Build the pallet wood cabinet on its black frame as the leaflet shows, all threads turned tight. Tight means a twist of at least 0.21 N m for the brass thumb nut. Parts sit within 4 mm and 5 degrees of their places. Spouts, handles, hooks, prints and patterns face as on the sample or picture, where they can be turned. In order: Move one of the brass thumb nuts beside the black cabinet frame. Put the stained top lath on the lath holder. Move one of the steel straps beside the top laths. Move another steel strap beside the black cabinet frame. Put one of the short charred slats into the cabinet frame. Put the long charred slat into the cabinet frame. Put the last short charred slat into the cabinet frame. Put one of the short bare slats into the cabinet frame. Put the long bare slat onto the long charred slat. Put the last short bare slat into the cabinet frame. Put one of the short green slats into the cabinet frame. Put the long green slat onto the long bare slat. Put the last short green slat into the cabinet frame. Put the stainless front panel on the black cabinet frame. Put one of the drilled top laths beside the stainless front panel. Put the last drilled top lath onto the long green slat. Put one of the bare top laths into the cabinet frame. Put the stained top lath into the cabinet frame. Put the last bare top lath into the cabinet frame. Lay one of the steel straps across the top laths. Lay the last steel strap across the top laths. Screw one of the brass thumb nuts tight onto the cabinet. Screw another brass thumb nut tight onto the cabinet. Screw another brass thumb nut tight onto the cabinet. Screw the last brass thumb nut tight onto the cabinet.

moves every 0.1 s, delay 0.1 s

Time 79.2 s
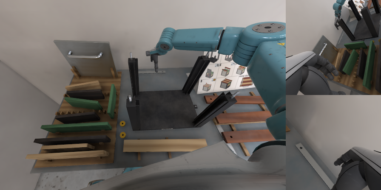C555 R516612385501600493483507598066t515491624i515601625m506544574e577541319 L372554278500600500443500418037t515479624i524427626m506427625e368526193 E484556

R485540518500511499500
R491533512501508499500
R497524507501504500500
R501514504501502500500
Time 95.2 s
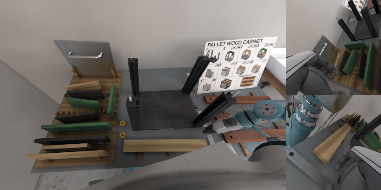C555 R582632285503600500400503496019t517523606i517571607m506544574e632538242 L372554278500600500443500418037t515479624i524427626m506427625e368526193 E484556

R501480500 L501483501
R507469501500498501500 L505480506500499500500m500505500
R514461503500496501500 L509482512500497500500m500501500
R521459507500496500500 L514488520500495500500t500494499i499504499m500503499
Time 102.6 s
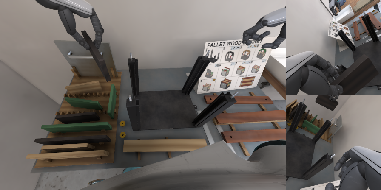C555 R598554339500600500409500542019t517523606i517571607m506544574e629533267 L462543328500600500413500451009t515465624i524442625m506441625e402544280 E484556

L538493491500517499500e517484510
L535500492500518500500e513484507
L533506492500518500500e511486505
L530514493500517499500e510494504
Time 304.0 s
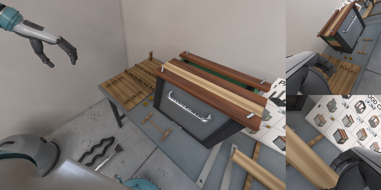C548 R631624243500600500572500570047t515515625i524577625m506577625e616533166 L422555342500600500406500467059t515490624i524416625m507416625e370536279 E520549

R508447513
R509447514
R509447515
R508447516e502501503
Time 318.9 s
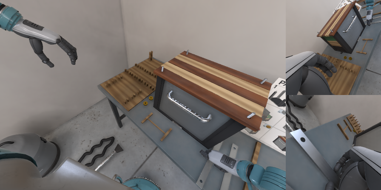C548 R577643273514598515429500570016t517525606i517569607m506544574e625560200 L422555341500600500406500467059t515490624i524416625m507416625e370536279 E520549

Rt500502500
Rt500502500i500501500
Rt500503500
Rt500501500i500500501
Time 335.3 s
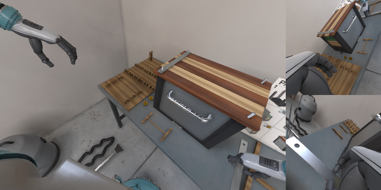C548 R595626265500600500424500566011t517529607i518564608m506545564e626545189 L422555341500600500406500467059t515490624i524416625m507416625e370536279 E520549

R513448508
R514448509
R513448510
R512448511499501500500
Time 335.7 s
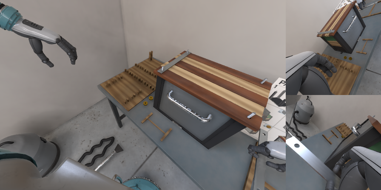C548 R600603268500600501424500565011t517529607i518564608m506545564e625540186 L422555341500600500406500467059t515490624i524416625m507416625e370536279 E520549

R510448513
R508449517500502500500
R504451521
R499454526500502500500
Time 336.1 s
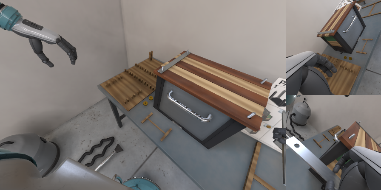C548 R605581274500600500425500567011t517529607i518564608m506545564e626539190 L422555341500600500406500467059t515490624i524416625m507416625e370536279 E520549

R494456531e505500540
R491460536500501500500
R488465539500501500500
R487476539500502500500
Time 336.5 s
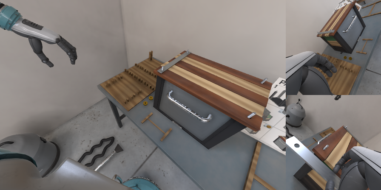C548 R603562287500600500427500568011t517529607i518564608m506545564e628539207 L422555341500600500406500467059t515490624i524416625m507416625e370536279 E520549

R488487538
R490500534501502499500
R492510528
R495516517
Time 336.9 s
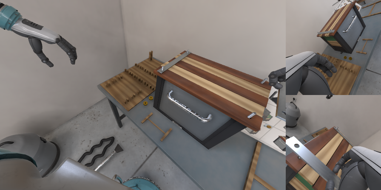C548 R598556303500600499428500570011t517529607i518564608m506545564e626538225 L422555341500600500406500467059t515490624i524416625m507416625e370536279 E520549

R497517508
R499511503
R500504500
hold
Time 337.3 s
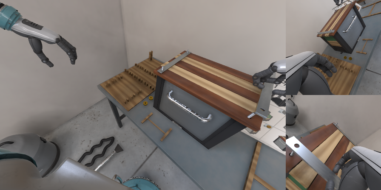C548 R597562308500600500429500570011t517529607i518564608m506545564e625541229 L422555341500600500405500467059t515490624i524416625m507416625e370536279 E520549

hold
hold
R499503500499501499500
R498506500498502498500
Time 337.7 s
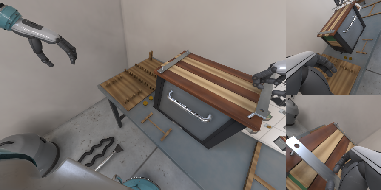C548 R597563308500600500429500570011t517529607i518564608m506545564e625541228 L422555341500600500406500467059t515490624i524416625m507416625e370536279 E520549

R499505500498502498500
hold
hold
R499499500
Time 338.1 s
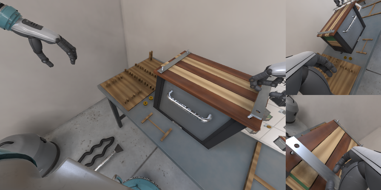C548 R597564308503600498431503572011t517529607i518564608m506545564e625541229 L422555341500600500406500467059t515490624i524416625m507416625e370536279 E520549

hold
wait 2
R500500501
R499501501499500499500
R499503500
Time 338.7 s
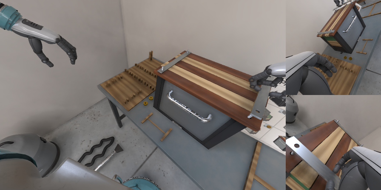C548 R597565308503600498431503572011t517529607i518564608m506545564e625541229 L422555341500600500406500467059t515490624i524416625m507416625e370536279 E520549

R500504500
R501505500
R500505500
hold
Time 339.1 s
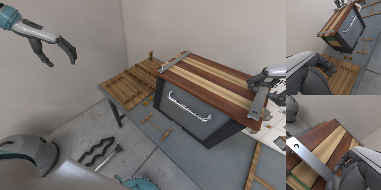C548 R597567308503600497431505572011t517529607i518564608m506545564e625542229 L422555341500600500406500467059t515490624i524416625m507416625e370536279 E520549

hold
hold
R500504500
R500509500
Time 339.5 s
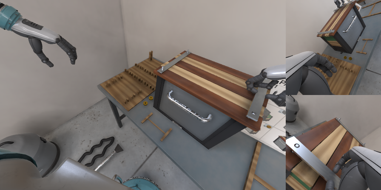C548 R597567308503600497431505572011t517529607i518564608m506545564e625542229 L422555341500600500406500467059t515490624i524416625m507416625e370536279 E520549

R500510500
R500507500
hold
hold
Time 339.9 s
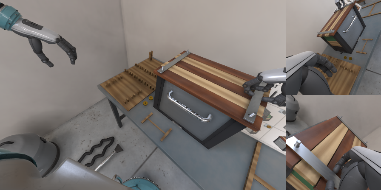C548 R597571308503600497431505572011t517529607i518564608m506545564e625544228 L422555341500600500406500467059t515490624i524416625m507416625e370536279 E520549

hold
R500500500t500506498i501494498m500500499
Rt500501500i500499500m500500499
R500499500t500499500i500501500m500500501
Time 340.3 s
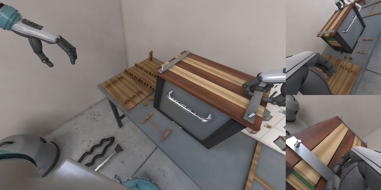C548 R597571308503600497431505572011t517528607i518564608m506545563e625544228 L422555341500600500406500467059t515490624i524416625m507416625e370536279 E520549

R500498500t500498500i500502500m500500501
Rt500497500i500503500
R500498499t499494501i499507500m500499504
R500495500t499496499i499506499m500500506
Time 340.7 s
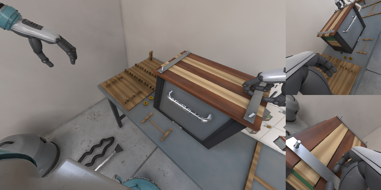C548 R597571308503600497431505572015t517526607i517566609m506545564e625544228 L422555341500600500406500467059t515490624i524416625m507416625e370536279 E520549

R500492500t500498499m500500506
R500487500m500500506e500492501
R500483500
R500486500i500499500
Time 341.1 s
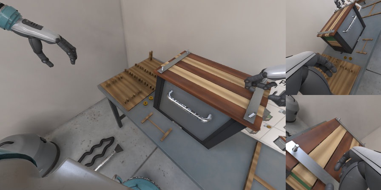C548 R597566308503600497431505572020t517523607i517572608m506544572e625542229 L422555341500600500406500467059t515490624i524416625m507416625e370536279 E520549

R500491500m500500501
hold
hold
hold
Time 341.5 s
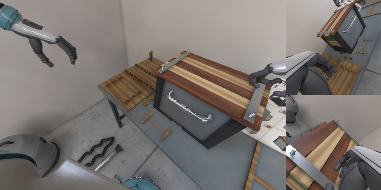C548 R597563308503600497431505572020t517523607i517571608m506544574e625540230 L422555341500600500406500467059t515490624i524416625m507416625e370536279 E520549

R500492500 L500491500t500494500i500506500m500505500
R501484499 L502482500i500511500m500511500
R505477495500501501500 L509479502500498500500t500494500i500506500m500506500
R511474489501503501500 L517482503500495500500t500496500i500505500m500505500
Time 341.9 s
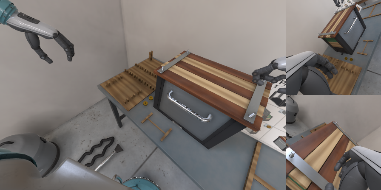C548 R597558307503600497431505572020t517523607i517571608m506544574e625539230 L423550341500600500406500467047t515486624i524423625m507423625e371536281 E520549

R519474480501505500500 L527488504500493500500t500496500i500503500m500503500
R526476471501506500500 L535496505500492500500t500496500
R532482466500507501500 L541510506500490499500t500499500m500501500
R534487465500507501500 L544522507500488499500t500494499i500504499m500503499
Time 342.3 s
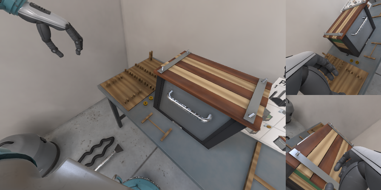C548 R606548298502600498436503577020t517523607i517571608m506544574e627535223 L435546343500600500410499457039t516481624i524427625m507427625e374534287 E520549

R534491464500507501500 L543531507500487500500t500499500i500501500m500501500
R534493463501507501500 L541536507501487500500i500499500m500499500
R535496463501507500500 L539539507501488499500
R534500463500506500500 L538540507500488499500
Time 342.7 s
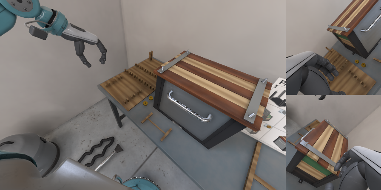C548 R621544282500600500445501584020t517523607i517571608m506544574e628535208 L454560346499600500420500440037t515479624i524428625m507427625e378535293 E520549

R534506464500505500500 L537541506500488500500e516504521
R533511465500503500500 L536542506500488500500
R531515467500502500500 L535542506501488499500
R527518471 L535544506500487499500
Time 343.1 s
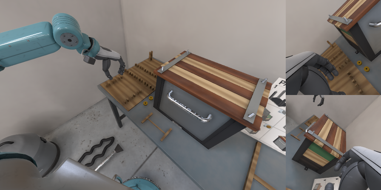C548 R635547266500600500450500587020t517523607i517571608m506544574e627535193 L470578349500600500432500427038t515480624i524427625m507426625e385538303 E520549

R519518480 L534544506500487500500
R511516488 L532545506500487500500
R504510495 L531545506501487500500
R501504499 L530546506501487500500e536522519
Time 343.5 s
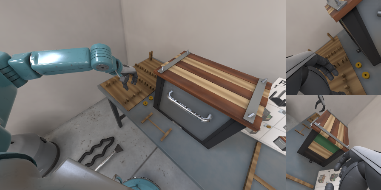C548 R642554258500600500451500587020t517523607i517571608m506544574e624535184 L484597351500600500447500415038t515480624i524427625m507426625e398545313 E520549

L530546506500487500500
L529546506500487500500
L527545505500488500500
R499500500 L524542504501489500500
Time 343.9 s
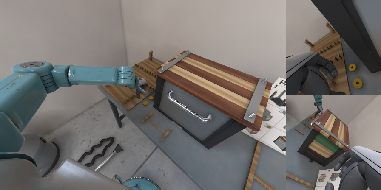C548 R642555258500600500451500587020t517523607i517571608m506544574e624535183 L497616353500600500464499407038t515480624i524427625m507426625e414556320 E520549

L516534503501493500500
L508524502500496500500e514511499
L503513501e506504499
L501505500e501501500
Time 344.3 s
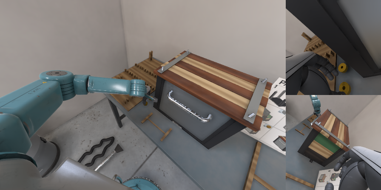C548 R642555258500600500451500587020t517523607i517571608m506544574e624535183 L504630355500600500473500404038t515480624i524427625m507426625e425565320 E520549

hold
hold
hold
hold
L499505500
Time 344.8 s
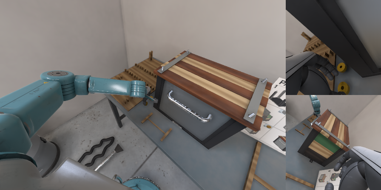C548 R642555258500600500451500587020t517523607i517571608m506544574e624535183 L504630354500600500473500404038t515480624i524427625m507426625e426565320 E520549

L498510500
L498513499
L499512499
L500511500
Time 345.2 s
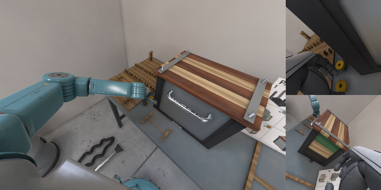C548 R642555258500600500451500587020t517523607i517571608m506544574e624535183 L503633354500600500473500404038t515480624i524427625m507426625e426567319 E520549

L500508500
L500505500
hold
hold
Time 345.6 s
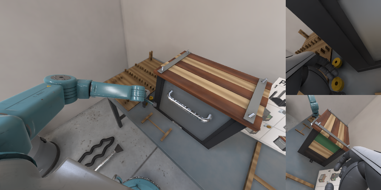C548 R642555258500600500451500587020t517523607i517571608m506544574e624535183 L503637354500600500473500404038t515480624i524427625m507426625e426568319 E520549

hold
Lt500495500i500505500m500504500
hold
Lt500495500i500505500m500504500
Lt500496500i500505500m500504500
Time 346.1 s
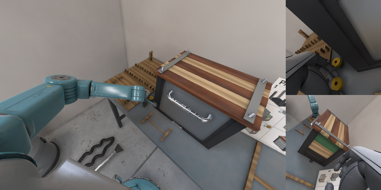C548 R642555258500600500451500587020t517523607i517571608m506544574e624535183 L503637354500600500473500404030t516476624i524431625m507430625e426569319 E520549

Lt500496500i500505500m500504500
Lt499496500i500505500m500504500
Lt500501500i500499500m500504500
Lt500498499i499501499m499500500
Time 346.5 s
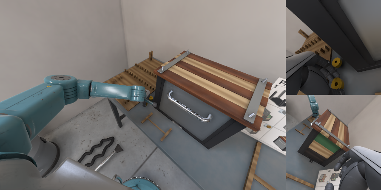C548 R642555258500600500451500587020t517523607i517571608m506544574e624535183 L503637354500600500473500404024t515474625i524435626m507434625e426569319 E520549

Lt501493498i499504499m500501499
Lt501488498i499506499m500503499
L500496500t501491498i500505499m500503499
L500488500t501491498i499506499m500504499
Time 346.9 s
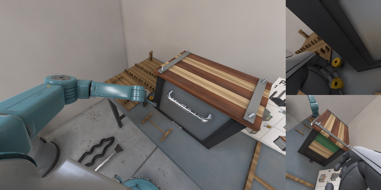C548 R642555258500600500451500587020t517523607i517571608m506544574e624535183 L503637354500600500473500404023t515472624i524435626m506434625e426569319 E520549

L499476500500499500500
L499463500500497500500e496482506
L499453500500495500500t501490497i499507498m500504498e497477507
L498448499500493500500t501488497m500505498e499477507
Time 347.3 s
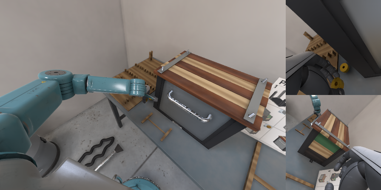C548 R642555258500600500451500587020t517523607i517571608m506544574e624535183 L503625354500600500476500403022t515472624i524435626m506434625e425564320 E520549

L498447499500491500500t501487497i499508498e501477507
L499447499500491500500i499507498e504477507
L500446500500491500500e507477506
L500446499500491500500e509475506
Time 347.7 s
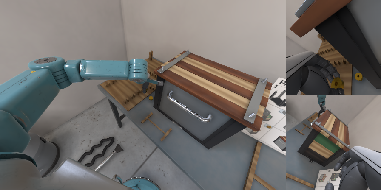C548 R642555258500600500451500587020t517523607i517571608m506544574e624535183 L502602354500600500488501401022t515472624i524435626m506435625e425554323 E520549

L500447500500491500500
L500447500499491501500
L503447500499491501500e516472504
L506447498500491500500e517461502
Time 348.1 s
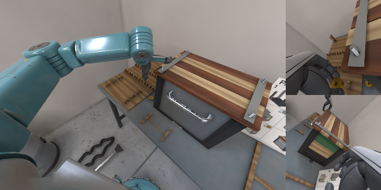C548 R642555258500600500451500587020t517523607i517571608m506544574e624535183 L502579354500600500502500400022t515472624i524435626m506435625e429544325 E520549

L511450497500491500500e518451499
L517455496500492500500e525450496
L523465495500493501500e527456493
L527477494500493500500e531462491
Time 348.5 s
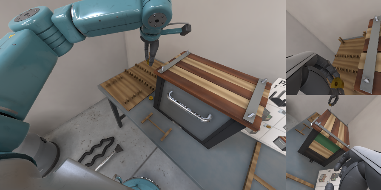C548 R642555258500600500451500587020t517523607i517571608m506544574e624535183 L508558352500600500515500401022t515472624i524435626m506435625e438525325 E520549

L527490494500494500500e530473490
Re500500499 L526502494500495500500e529484493
L520511495500496500500e522494495
L512517497e512502499
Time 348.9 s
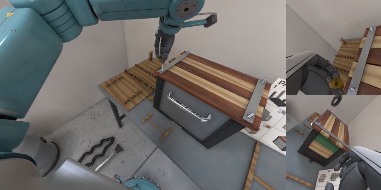C548 R642555258501600500451500587020t517523607i517571608m506544574e624535183 L519556350500600500523500403022t515472624i524435626m506435625e451513321 E520549

L505513499e504505501
L501507500
L500504500
hold
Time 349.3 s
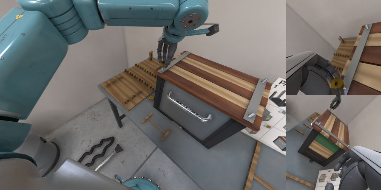C548 R642555258500600500451500587020t517523607i517571608m506544574e624535183 L521560349500600500524500403022t515472624i524435626m506435625e454514321 E520549

hold
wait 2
L499500501
L499501501
L499503501
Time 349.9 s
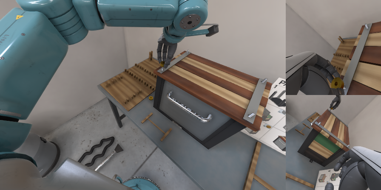C548 R642555258500600500451500587020t517523607i517571608m506544574e624535183 L521561349500600500524500403022t515472624i524435626m506435625e454514321 E520549

L500505500
L500505500
hold
hold
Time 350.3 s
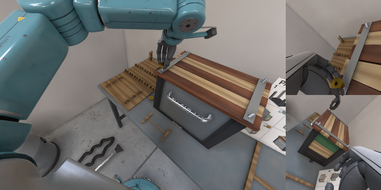C548 R642555258500600500451500587020t517523607i517571608m506544574e624535183 L521562349500600500524500403022t515472624i524435626m506435625e454515321 E520549

L500500500
L500502500
L500504500
L500505500
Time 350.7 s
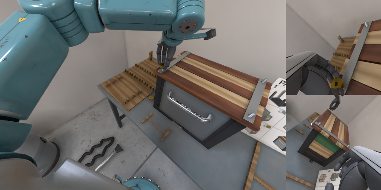C548 R642555258500600500451500587020t517523607i517571608m506544574e624535183 L521563349500600500524500403022t515472624i524435626m506435625e454516322 E520549

L500505500
Li498508498
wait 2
L499501500t501494499i499504499m500502500
L499501501t501500500i501500500m500501500
L499501502t500501500i500499500m500499500
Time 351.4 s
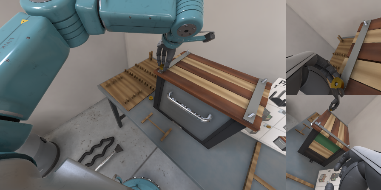C548 R642555258500600500451500587020t517523607i517571608m506544574e624535183 L521565349500600500524500403022t515472624i524435626m506434625e453516322 E520549

L499501504t500501500i500498500m500498500
L498502506t500501500i500498500m500497500
L497502507t500501500i500497500m500497500
L490502508t500504499i500492500m500493500
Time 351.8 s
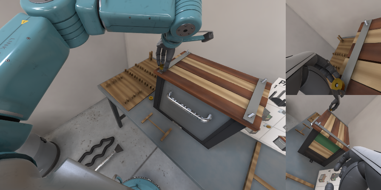C548 R642555258500600500451500587020t517523607i517571608m506544574e624535183 L520565351500600500524500403029t515477625i524433626m506433625e453517322 E520549

L484501510t500503499
L484500516
L491500521t499495499
L501500522t500492499
